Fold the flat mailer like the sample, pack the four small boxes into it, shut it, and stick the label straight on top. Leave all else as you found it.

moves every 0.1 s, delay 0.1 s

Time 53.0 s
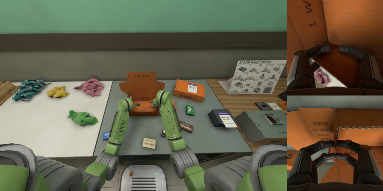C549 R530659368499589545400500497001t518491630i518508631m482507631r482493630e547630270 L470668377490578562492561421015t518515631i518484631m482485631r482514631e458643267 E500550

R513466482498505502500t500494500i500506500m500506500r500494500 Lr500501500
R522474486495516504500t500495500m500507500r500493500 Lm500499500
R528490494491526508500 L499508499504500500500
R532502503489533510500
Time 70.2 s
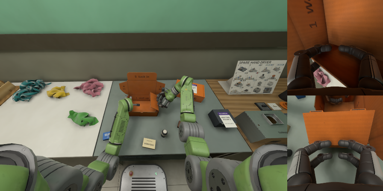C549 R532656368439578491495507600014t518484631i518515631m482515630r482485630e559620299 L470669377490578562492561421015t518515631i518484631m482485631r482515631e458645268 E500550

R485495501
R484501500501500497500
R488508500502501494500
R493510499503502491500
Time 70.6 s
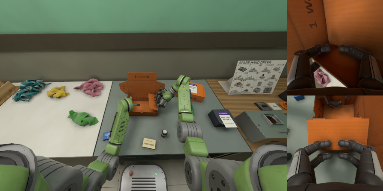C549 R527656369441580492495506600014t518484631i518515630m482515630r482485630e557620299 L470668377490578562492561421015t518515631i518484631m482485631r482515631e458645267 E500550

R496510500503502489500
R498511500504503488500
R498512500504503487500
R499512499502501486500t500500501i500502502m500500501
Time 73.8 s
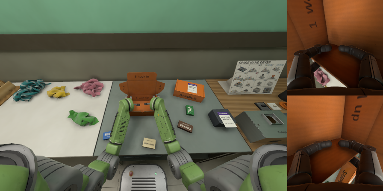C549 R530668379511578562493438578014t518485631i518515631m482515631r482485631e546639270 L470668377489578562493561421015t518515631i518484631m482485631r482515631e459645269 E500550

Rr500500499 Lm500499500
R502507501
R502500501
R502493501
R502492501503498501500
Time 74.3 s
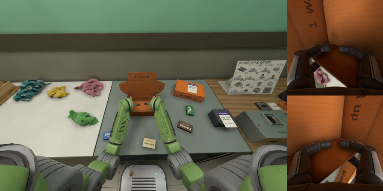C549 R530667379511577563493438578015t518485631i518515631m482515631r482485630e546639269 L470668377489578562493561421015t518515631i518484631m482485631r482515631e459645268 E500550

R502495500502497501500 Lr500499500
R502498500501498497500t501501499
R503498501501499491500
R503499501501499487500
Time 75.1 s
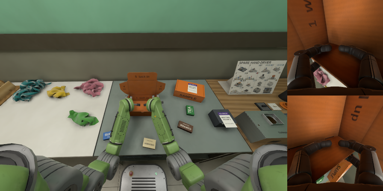C549 R531665379521573564482438576014t519485630i518515631m482515631r482485630e545639269 L471668377489578562493561421015t518515631i518484631m482485631r482514630e459645268 E500550

R504503501500499501500
R503506501500499505500
R503510501500499508500r500501500
R503517500500499506500
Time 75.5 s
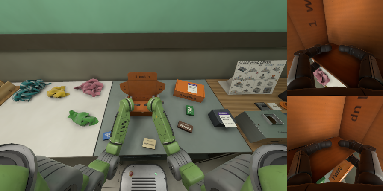C549 R531666379517575564486437577013t518486630i518515631m482515631r482485631e545639269 L470669377489578562493561421015t518515631i518484631m482485631r482515631e459645268 E500550

R502522500500499503500
R502522500t500499502
hold
R502513501503499502500t500499501
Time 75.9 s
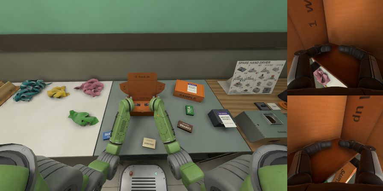C549 R531669379513577562489439578014t518486631i518515631m482515631r482485631e546639270 L470669378489578562493562422015t518515631i518484631m482485631r482515631e459645269 E500550

R502508501504499505500 Lm500501500
R502506501
hold
hold
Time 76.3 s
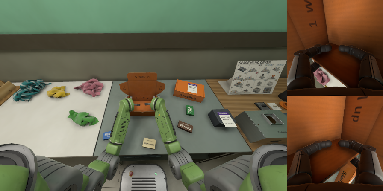C549 R530669379510578562492439579015t518485631i518515631m482515631r482485631e546639270 L470668377489578562493561421015t518515631i518484631m482485631r482515631e459645268 E500550

Rt500500499r500500499
L499508501503501498500
L498504505503500493500
Rr500499500 L498498509504498488500
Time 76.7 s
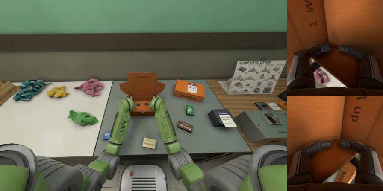C549 R530668379510577563492438578015t518485630i518515631m482515631r482485630e546639269 L471668377491578561496561421015t518515631i518484631m482485631r482515631e458645269 E500550

L498491508503499489500
R502507501502498502500 L500485504501500493500
R500503503502499507500 L501477500499501497500
R499498505503500512500r500500501 L502472498497501499500
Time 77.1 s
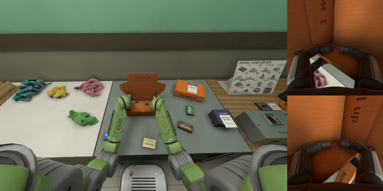C549 R530668379508578562492438578015t518485630i518515631m482515631r482485630e547639268 L470664379498578562504562422015t518515631i518484631m482485631r482515631e458644270 E500550

R500491505502500511500 L501471498496500500500
R500483501500499507500 L500471498496500500500
R499471498498499503500e499489509 L498471494494504502500e502495511
R500463496496499500500 L495471489492508504500
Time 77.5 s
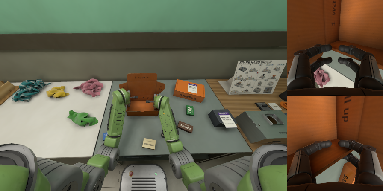C550 R529664379498578562500438578015t518485630i518515631m482515631r482485631e547639268 L470653377499582558503558418015t518515631i518485631m482485631r482515631e458642275 E500550

R501459494493498498500 L491475484490514506500
R504460491491494497500 L489479480489518508500
R510464484489486493500 L488482478489520509500
R515470476487477489500 L488482478489520509500
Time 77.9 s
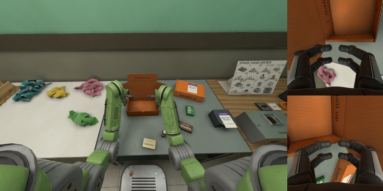C550 R531648376497584554493446584014t518485630i518515631m482515631r482485631e547633275 L467643370502589546480546413015t518515631i518485631m482485631r482515631e458637282 E500550

R518472471485472487500 L488481478489520509500
R518473470485471487500 L489481478489521509500
R518473470485471487500 L488481478489521509500
R516476472485473487500 L489483479489519509500
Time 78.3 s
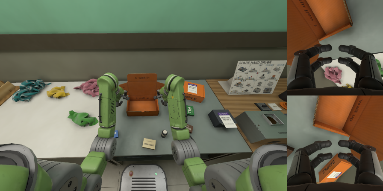C550 R539636363497594533447470580014t518485630i518515631m482515631r482485631e549619278 L461635360501595530447526419015t518515631i518485631m482485631r482515631e456624281 E500550

R510484481490483492500 L493488486493512506500
L497494494
hold
R500500500
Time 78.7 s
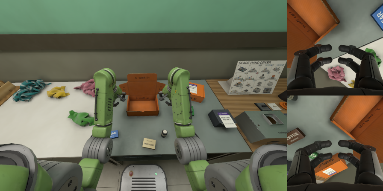C549 R541632359499597524434481573014t518485630i518515631m482515631r482485631e549612278 L459632357499597524438518424015t518515631i518485631m482485631r482515631e456616279 E500550

hold
hold
L500498498
R501499497 L499498497
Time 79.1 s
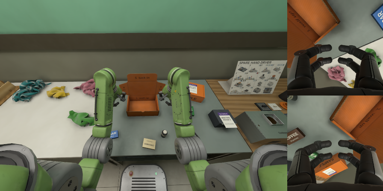C550 R541632358499597524434481573014t518485630i518515631m482515631r482485631e549611278 L459632357499597524438518424015t518515631i518485631m482485631r482515631e456616278 E500550

hold
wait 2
Lt500502502i500498502m500497502r500502502
Lt500514511i500486511m500485511r500514511
Lt500533517i500465518m500464518r500536518
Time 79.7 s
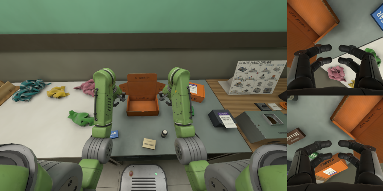C550 R542632358499597524434481573014t518485630i518515631m482515631r482485631e549611278 L459632356499597524438518424021t518518634i518482634m482482634r482518634e456615278 E500550

Lt500550513i500452514m500451514r500548514
Lt501541505i500456505m500456505r500544505
Lt501528499i500472499m500472499r500528499
Li500487498m500487498
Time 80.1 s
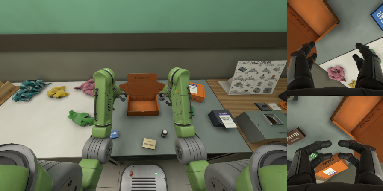C550 R542632358499597524434481573014t518485630i518515631m482515631r482485631e549611278 L459632356499597524438518424122t519569648i518431648m482431648r482569648e456616278 E500550

Li500495499r500505499
hold
Rt500498503i500502502m500502502r500498502
Rt500489510i500514511m500514511r500486511
Rt500465518i500536518m500536518r500465518
Rt500453514i500549514m500549514r500452514
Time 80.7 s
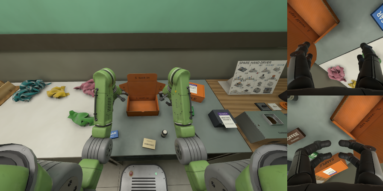C550 R542632358499597524434481573028t518478637i518522637m482522638r482478638e549611278 L459632356499597524438518424126t519574647i518426647m482426647r482574647e456616278 E500550

Rt500458506i500544505m500545505r500456505
Rt500476499
Rt500487498i500513498m500513498r500487498
Rr500495499
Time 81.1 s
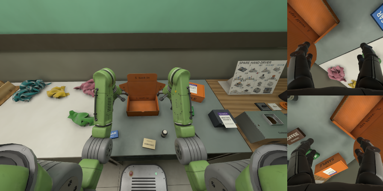C550 R542632358499597524434481573120t518433648i518569648m482569648r482431648e549611278 L459632356499597524438518424126t519574647i518426647m482426647r482574647e456616278 E500550

hold
Rt500498500
R500500499500499499500t500503500i500498500m500498500r500501500 Lt500498500i500501500m500502500r500498500
R508503494500487498500t500510500i500493500m500492500r500507500 L498502490500495500500t500493500i500507500m500507500r500493500
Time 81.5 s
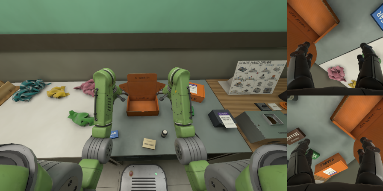C550 R542632358499597524434481573126t518426647i518574647m482574647r482426647e549611278 L459632356499597524438518424126t519574647i518426647m482426647r482574647e456616278 E500550

R518507489499473497500t500512500i500488500m500488500r500511500 L494506478501488499500t500488500i500512500m500512500r500488500
R525508485499464496500t500510499i500489499m500490499r500510499e510503487 L493509471501484499500t500489500i500511500m500511500r500489500
R526508484500462495500t500507499i500490499m500490499r500510499e509505489 L492509469501483499500t500491499i500510499m500510499r500489499
R526509485501462495500t500506500i500496500m500497500r500508500e508507490 L492510470500483499500t500494499i500510499m500510499r500490499e498502469
